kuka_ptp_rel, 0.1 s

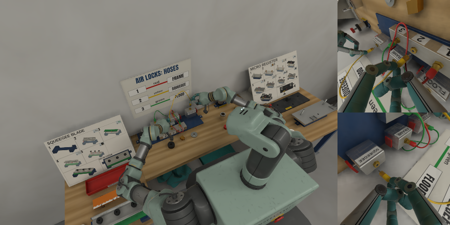R joints 53 36 -49 82 -120 51 149, 698 -152 144, 62 59 -52, 37 36 85, 14, tips 0 28 101, -2 -1 146, -14 0 146. L joints 46 29 -50 95 -136 55 159, 624 35 116, 53 -67 -52, -32 42 -85, 13, tips 0 -28 101, 7 4 142, -6 5 142. Torso joints 437. Base. Camera -98 246 986, 67 -19 -72, -39 -92 -11

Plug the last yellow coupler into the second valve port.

R: PTP_REL {A1 0.31, A2 0.03, A3 -0.38, A4 0.33, A5 -0.65, A6 0.65, A7 0.73}
R: GRIP(15.4)
R: SET_index({index_x -1.0, index_y 0.2, index_z 0.4})
L: GRIP(13.7)
